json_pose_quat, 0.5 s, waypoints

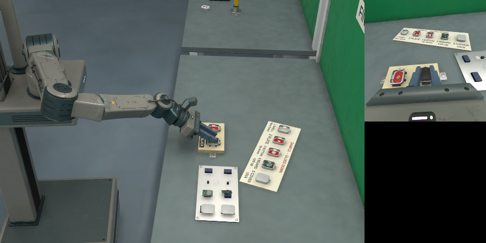R 663 -241 45, 83 -10 -56, -12 -99 0, 22. Camera 493 -1566 1101, 4 80 -60, 100 -5 0
{"arm": {"position": [0.663, -0.241, 0.045], "rotation": [0.030, 0.880, -0.052, 0.471], "gripper": 0.022}}

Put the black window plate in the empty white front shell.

{"arm": {"position": [0.663, -0.241, 0.043], "rotation": [0.030, 0.880, -0.052, 0.470], "gripper": 0.037}}
